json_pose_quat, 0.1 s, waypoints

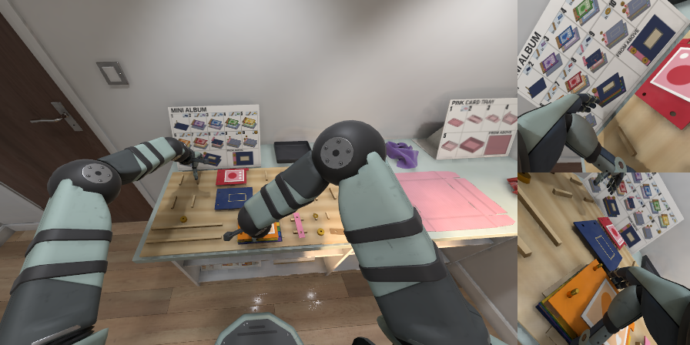R 446 0 36, -2 -2 -100, 100 6 -2, 81, tips 13 -21 98, 18 94 101, 3 88 105, -10 90 102. L 707 228 82, 1 1 -100, -100 -1 -1, 81, tips 12 23 96, 18 -101 97, 4 -102 98, -11 -102 94. Base. Camera 137 -3 615, 70 -4 -71, -6 -100 0
{"right": {"position": [0.446, 0.000, 0.036], "rotation": [0.001, 0.687, 0.726, -0.015], "gripper": 0.081, "thumb": [0.013, -0.021, 0.098], "index": [0.018, 0.094, 0.101], "middle": [0.003, 0.088, 0.105], "ring": [-0.010, 0.090, 0.102]}, "left": {"position": [0.707, 0.228, 0.082], "rotation": [0.007, -0.711, 0.703, -0.002], "gripper": 0.081, "thumb": [0.012, 0.023, 0.096], "index": [0.018, -0.101, 0.097], "middle": [0.004, -0.102, 0.098], "ring": [-0.011, -0.102, 0.094]}, "base": [0.000, 0.000, 0.000]}

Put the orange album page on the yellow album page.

{"right": {"position": [0.446, 0.000, 0.060], "rotation": [-0.001, 0.691, 0.723, -0.011], "thumb": [0.012, -0.026, 0.095], "index": [0.018, 0.100, 0.097], "middle": [0.003, 0.097, 0.102], "ring": [-0.010, 0.098, 0.098]}, "left": {"position": [0.706, 0.229, 0.082], "middle": [0.004, -0.101, 0.098], "ring": [-0.011, -0.103, 0.095]}, "base": [0.001, -0.001, 0.001]}
